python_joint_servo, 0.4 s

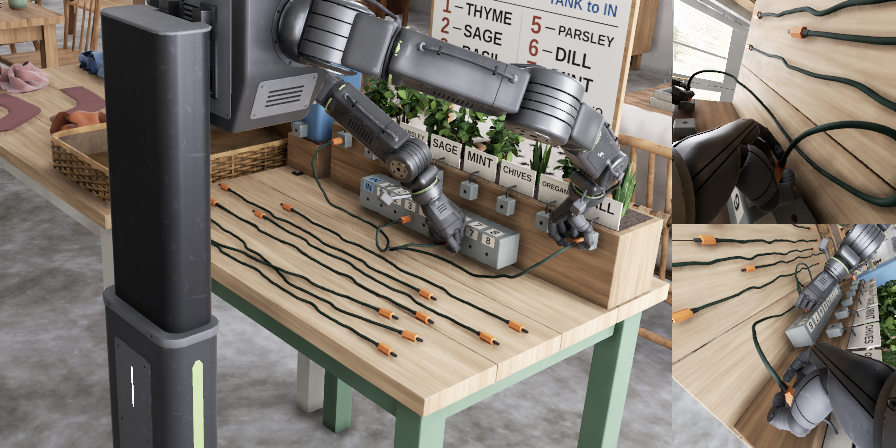R joints 70 55 -101 71 112 -41 -95, 550 -347 117, 30 -25 -92, 1 97 -26, 8, tips 15 25 90, 15 54 92, 5 37 60, -9 33 54, -18 33 49. L joints 60 5 -109 63 47 -30 -17, 517 -65 27, 46 23 -86, 1 96 26, 8, tips 15 -25 90, 15 -55 92, 5 -36 60, -8 -34 54, -18 -33 48. Torso joints 892. Base. Camera -834 -1235 826, 61 68 -39, 75 -66 4
right.servo_j([1.214, 0.959, -1.759, 1.245, 1.959, -0.719, -1.660])
right.gripper.move(0.008)
right.move_thumb(0.015, 0.025, 0.090)
right.move_index(0.015, 0.054, 0.092)
right.move_middle(0.005, 0.037, 0.060)
right.move_ring(-0.009, 0.033, 0.054)
right.move_little(-0.018, 0.033, 0.049)
left.servo_j([1.050, 0.081, -1.907, 1.103, 0.816, -0.530, -0.292])
left.gripper.move(0.008)
left.move_thumb(0.015, -0.025, 0.090)
left.move_index(0.015, -0.055, 0.092)
left.move_middle(0.005, -0.036, 0.060)
left.move_ring(-0.008, -0.034, 0.054)
left.move_little(-0.018, -0.033, 0.048)
torso.move(0.892)
base.move(0.000, 0.000, 0.000)

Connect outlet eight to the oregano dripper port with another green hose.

right.servo_j([1.288, 1.109, -1.850, 1.508, 1.835, -0.630, -1.455])
right.gripper.move(0.009)
right.move_thumb(0.015, 0.024, 0.090)
right.move_index(0.014, 0.054, 0.092)
right.move_middle(0.005, 0.036, 0.063)
right.move_ring(-0.009, 0.034, 0.055)
right.move_little(-0.018, 0.033, 0.050)
left.servo_j([1.063, 0.202, -1.861, 1.406, 0.591, -0.715, -0.027])
left.gripper.move(0.009)
left.move_thumb(0.015, -0.025, 0.091)
left.move_index(0.014, -0.055, 0.092)
left.move_middle(0.005, -0.036, 0.062)
left.move_ring(-0.008, -0.034, 0.056)
left.move_little(-0.017, -0.033, 0.049)
base.move(0.000, 0.000, -0.001)
